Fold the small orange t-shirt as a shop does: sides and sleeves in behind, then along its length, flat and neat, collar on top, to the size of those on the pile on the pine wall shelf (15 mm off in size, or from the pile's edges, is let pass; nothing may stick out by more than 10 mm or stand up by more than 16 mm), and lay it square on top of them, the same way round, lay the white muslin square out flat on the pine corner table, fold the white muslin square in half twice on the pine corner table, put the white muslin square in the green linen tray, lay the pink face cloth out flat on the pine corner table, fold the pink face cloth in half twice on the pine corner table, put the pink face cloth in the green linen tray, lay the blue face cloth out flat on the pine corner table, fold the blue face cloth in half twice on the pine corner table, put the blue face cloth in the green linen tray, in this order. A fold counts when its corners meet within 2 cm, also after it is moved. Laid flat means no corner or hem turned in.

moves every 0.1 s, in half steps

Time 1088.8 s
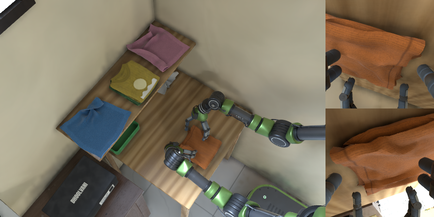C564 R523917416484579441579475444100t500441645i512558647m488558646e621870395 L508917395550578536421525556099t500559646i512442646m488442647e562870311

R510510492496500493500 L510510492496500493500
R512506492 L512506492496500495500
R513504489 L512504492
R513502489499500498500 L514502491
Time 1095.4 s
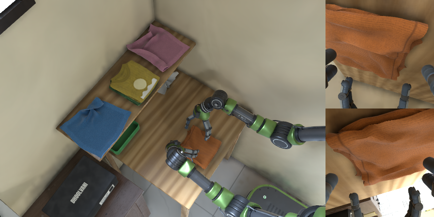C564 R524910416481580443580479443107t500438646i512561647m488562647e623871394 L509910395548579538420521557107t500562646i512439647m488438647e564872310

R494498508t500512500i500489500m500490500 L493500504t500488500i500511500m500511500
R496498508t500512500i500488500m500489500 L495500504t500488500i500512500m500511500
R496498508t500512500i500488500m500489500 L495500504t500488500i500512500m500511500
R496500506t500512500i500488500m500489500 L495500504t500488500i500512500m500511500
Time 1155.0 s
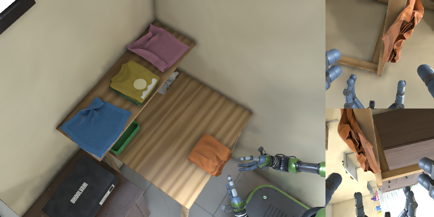C564 R581931379401514495514599490100t500441646i512558647m488558647e696881355 L564931354477513596486402510099t500559646i512443647m488442647e626881258

R499502498 L498502501
R497502499 L499502503
R498502501
hold
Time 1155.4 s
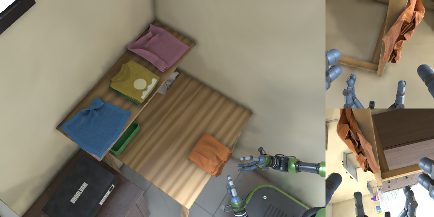C564 R581931379401514495514599490100t500441646i512558647m488558647e696881355 L564931354477513596486402510099t500559646i512443647m488442647e626881258

hold
hold
R486496509t500503500i500497500m500497500 L486496509t500496500i500503500m500504500
R473490520t500504500i500496500m500496500 L473490520i500504500m500505500
R461486528t500504500 L459486529t500495500
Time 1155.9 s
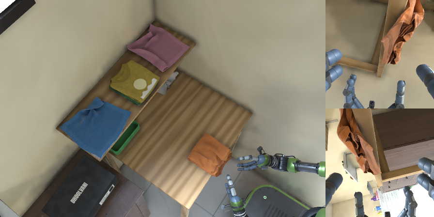C564 R580931380401514495514598490096t500443646i512556647m488556647e695882356 L562931355477513596486402510095t500556646i512444647m488445647e625882259

R456484532t500504500i500496500m500496500 L456486532t500496500i500504500m500504500
R454484533t500501500i500500499m500500499 L454486533i500502500
R454486533t500509500i500494500m500493500 L454486533t500488500i500509500m500509500
R451490536t500502500i500498500m500498500 L450492534t500497500i500502500m500503500
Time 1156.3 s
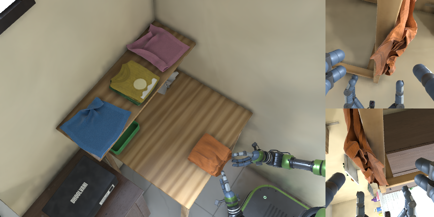C564 R572928385401514495514599490090t500446646i512553647m488553646e690883357 L555929360477513596486402510085t500551646i512448647m488449647e621883263

R448498539t500509500i500493500m500493500 L445498538t500490500i500508500m500508500
R443504543t500498500i500501500m500501500 L442502541t500505500i500498500m500497500
R442508541i500501500m500501500 L442506541
R458514531 L458512531
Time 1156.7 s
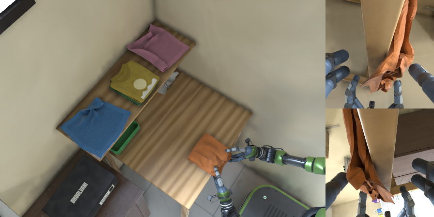C564 R564929391401513495514599490083t500450646i512550647m488550647e681885360 L546929367477513596486402510080t500549646i512451647m488452647e614885269

R476520517 L476520517
R491524505 L491524505
R500526500 L500528500
R502528499 L502528499
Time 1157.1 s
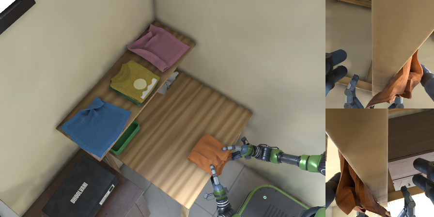C564 R561932393401514495514599490086t500448646i512551647m488551647e676886363 L543932369477513596486402510085t500552646i512450647m488450647e610886272

R502528499 L502528499
R500520500 L502520499
hold
R505504496 L505504496
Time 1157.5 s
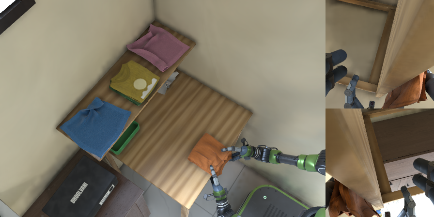C564 R561936393401514495514599490087t500447646i512551647m488551647e673886364 L543936369477513596486402510086t500553646i512450647m488450647e607886274

R510500492 L510502492
R513500489t500501500 L513500489
R515500489t500502500 L515500489
R515500489 L515500489t500498500
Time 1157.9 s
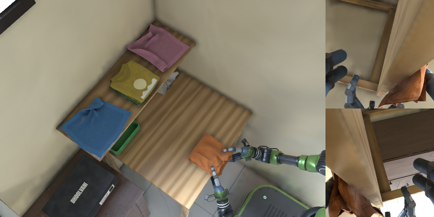C564 R562936392401514495514598490087t500447646i512551647m488551647e675886364 L545936368477513596486402510086t500553646i512450647m488450647e609886273

R517500488 L516500490
R517500488t500502500 L516500490
R516498490t500503500 L516498490t500497500
R511492494 L510492492
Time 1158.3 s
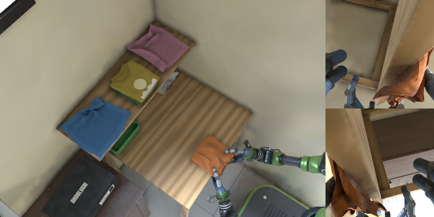C564 R564936390401514495514598490087t500447646i512551647m488551647e677886363 L547936366477514596486402510086t500553645i512450647m488450647e611886272

R505486496 L505486496
R500480500 L500482500
R498480501 L498480501
R499484503t500500499 L498484501t500500499
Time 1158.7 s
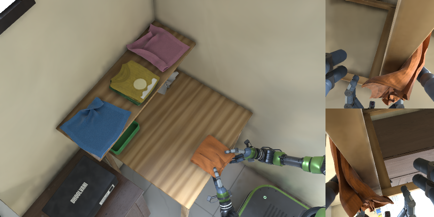C564 R565934390401514495514598490085t500449646i512551647m488551647e679886361 L547934366477514596486402510084t500551646i512450647m488450647e612886270

Rt500499500 Lt500501500
L500494500
hold
hold
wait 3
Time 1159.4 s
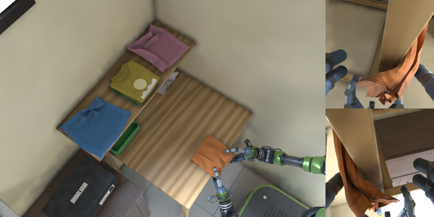C564 R565933390401514495514598490086t500448645i512551647m488551647e679886361 L547933366477513596486402510085t500552645i512450647m488450647e613886270

R501498497 L502498499
hold
hold
L501498497
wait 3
R495494504 L495494504
R491490510 L490490508
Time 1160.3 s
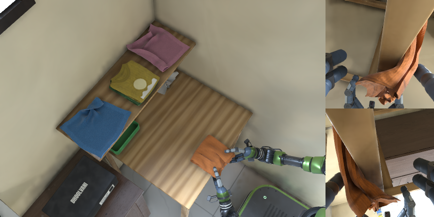C564 R564932391401514495514599490086t500448645i512551647m488551647e680885361 L547932366477513596486402510085t500552645i512450647m488450647e613886270

R486486513 L485486511
R484486514 L483486512
R486482509 L486484509
R493480504 L493480504
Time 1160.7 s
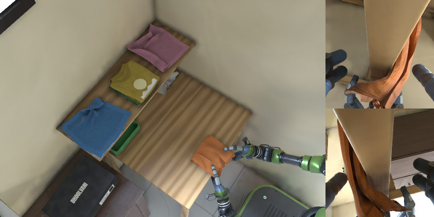C564 R562930393401514495514598490086t500448645i512551647m488551647e678886362 L544930368477513596486402510085t500552645i512450647m488450647e612886271

R498478501 L498478501
R502478499 L501476497
R502476499 L501476497
R501478497 L501478497
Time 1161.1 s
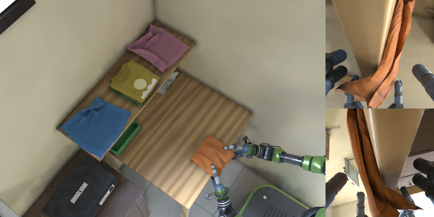C564 R562927393401514495514598490086t500448645i512551647m488551647e680885361 L544927368477514596486402510085t500552645i512450647m488450647e614886269

R505482496 L505484496
R508488493 L509488495
R512490492 L512492492
R514494491 L514492491
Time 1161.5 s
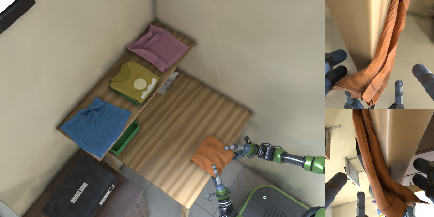C564 R563925392401514495514598490086t500448645i512551647m488551647e682885359 L545925367477514596486402510085t500552645i512450647m488450647e616885268

R514494491 L514494491
R514494491 L514494491
R512492492 L512492492
R510488492 L510488492
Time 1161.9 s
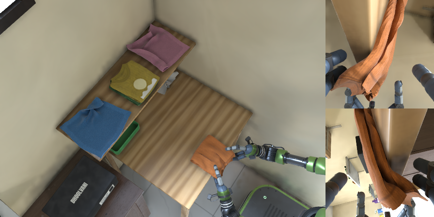C564 R565924391401514495514598490086t500448645i512551647m488551647e685884358 L547924366477513596486402510085t500552645i512450647m488450647e618885266

R510486492 L510486492
R508484493 L510484492
R509482495 L509480495
R505476496 L505478496
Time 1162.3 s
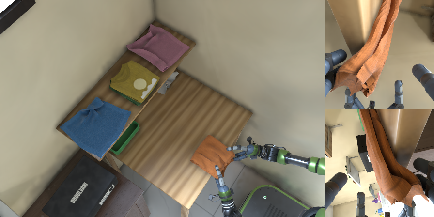C564 R566921390401514495514598490086t500448645i512551647m488551647e687884357 L548921365477514596486402510085t500552645i512450647m488450647e620884265

R503474497 L503474497
R503476497 L503476497
hold
R502490499
